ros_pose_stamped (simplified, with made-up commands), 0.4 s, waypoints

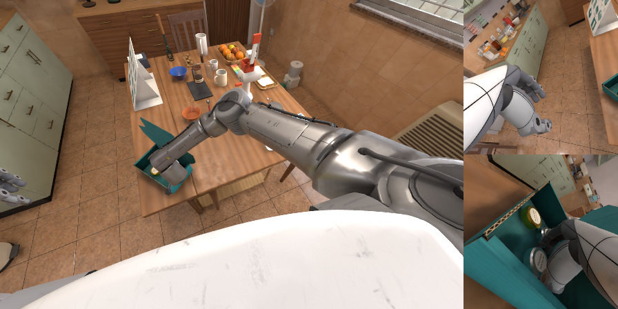R 547 171 21, 32 -23 -92, 70 71 7, 53, tips 13 16 134, 26 86 135, 7 85 135, -11 46 61. L 361 440 387, 0 -1 -100, -77 -64 0, 43, tips 14 -21 134, 25 -80 135, 7 -80 135, -11 -81 132. Base. Head -15 58. Camera 121 -14 746, 51 -14 -85, -26 -97 0
right_pose: {position: {x: 0.5467, y: 0.1707, z: 0.0210}, orientation: {x: 0.380, y: 0.903, z: -0.045, w: 0.196}}
right_gripper: {position: 0.0533}
right_thumb: {thumb_x: 0.0129, thumb_y: 0.0156, thumb_z: 0.1336}
right_index: {index_x: 0.0263, index_y: 0.0857, index_z: 0.1351}
right_middle: {middle_x: 0.0072, middle_y: 0.0845, middle_z: 0.1355}
right_ring: {ring_x: -0.0107, ring_y: 0.0465, ring_z: 0.0606}
left_pose: {position: {x: 0.3610, y: 0.4403, z: 0.3869}, orientation: {x: 0.905, y: -0.425, z: 0.002, w: 0.003}}
left_gripper: {position: 0.0431}
left_thumb: {thumb_x: 0.0137, thumb_y: -0.0211, thumb_z: 0.1339}
left_index: {index_x: 0.0250, index_y: -0.0804, index_z: 0.1354}
left_middle: {middle_x: 0.0065, middle_y: -0.0804, middle_z: 0.1351}
left_ring: {ring_x: -0.0111, ring_y: -0.0814, ring_z: 0.1316}
base: {forward: 0.0000, left: 0.0000, turn_left: 0.000}
head: {pan: -0.261, tilt: 1.015}

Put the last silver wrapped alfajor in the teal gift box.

right_pose: {position: {x: 0.5467, y: 0.1706, z: 0.0209}, orientation: {x: 0.380, y: 0.903, z: -0.045, w: 0.196}}
right_gripper: {position: 0.0673}
right_thumb: {thumb_x: 0.0116, thumb_y: 0.0092, thumb_z: 0.1337}
right_index: {index_x: 0.0254, index_y: 0.0925, index_z: 0.1353}
right_middle: {middle_x: 0.0072, middle_y: 0.0929, middle_z: 0.1355}
right_ring: {ring_x: -0.0107, ring_y: 0.0455, ring_z: 0.0666}
left_pose: {position: {x: 0.3608, y: 0.4404, z: 0.3870}, orientation: {x: 0.905, y: -0.425, z: 0.002, w: 0.003}}
left_gripper: {position: 0.0432}
left_thumb: {thumb_x: 0.0137, thumb_y: -0.0210, thumb_z: 0.1339}
left_index: {index_x: 0.0250, index_y: -0.0809, index_z: 0.1353}
left_middle: {middle_x: 0.0064, middle_y: -0.0809, middle_z: 0.1349}
left_ring: {ring_x: -0.0111, ring_y: -0.0813, ring_z: 0.1315}
base: {forward: 0.0001, left: -0.0002, turn_left: 0.000}
